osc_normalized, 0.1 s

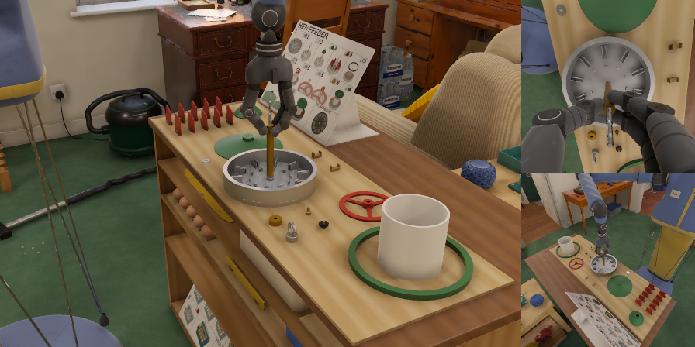R 641 -267 163, 0 -1 -100, 99 -16 1, 3, tips 0 -17 176, 15 8 177, -15 9 177. Base. Camera 66 -1439 706, 38 81 -46, 90 -43 -1

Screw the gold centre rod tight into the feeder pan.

[0.000, 0.000, 0.005, 0.001, 0.001, 0.019, 1.00, 0.000, -0.047, 0.025, 0.000, 0.028, 0.013, 0.000, 0.035, 0.022, 0.000, 0.000, 0.000]
